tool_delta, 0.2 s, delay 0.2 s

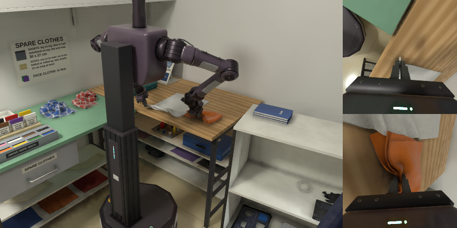R 211 830 1716, 41 77 49, 49 -64 59, 9. L -167 825 1861, 26 90 36, 13 -40 91, 4. Base. Camera 1661, 1 43 90, 100 -2 0

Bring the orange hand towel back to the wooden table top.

R500500500500500500496 L499495499501518476498 B500500500
